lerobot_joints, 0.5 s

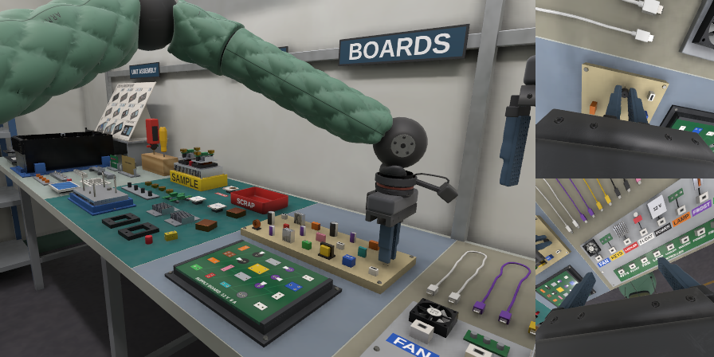R joints 106 27 -87 98 -75 98 -107, 740 8 231, 0 0 -100, 0 -100 0, 110. L joints -55 142 41 98 115 -63 -31, 815 281 28, 0 0 -100, -96 -29 0, 13. Torso joints 467. Camera 332 -116 308, 48 85 -23, 87 -49 1
{"right_j1.pos": 106.2, "right_j2.pos": 26.9, "right_j3.pos": -86.7, "right_j4.pos": 98.3, "right_j5.pos": -74.5, "right_j6.pos": 98.2, "right_j7.pos": -107.1, "right_grip.pos": 100, "left_j1.pos": -54.9, "left_j2.pos": 141.7, "left_j3.pos": 40.9, "left_j4.pos": 98.5, "left_j5.pos": 115.5, "left_j6.pos": -63.1, "left_j7.pos": -31.0, "left_grip.pos": 11, "t1.pos": 466.6}

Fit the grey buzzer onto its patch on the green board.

{"right_j1.pos": 106.2, "right_j2.pos": 26.9, "right_j3.pos": -86.7, "right_j4.pos": 98.3, "right_j5.pos": -74.5, "right_j6.pos": 98.2, "right_j7.pos": -107.1, "right_grip.pos": 100, "left_j1.pos": -48.4, "left_j2.pos": 136.6, "left_j3.pos": 38.0, "left_j4.pos": 110.2, "left_j5.pos": 112.5, "left_j6.pos": -62.6, "left_j7.pos": -25.4, "left_grip.pos": 0, "t1.pos": 466.6}
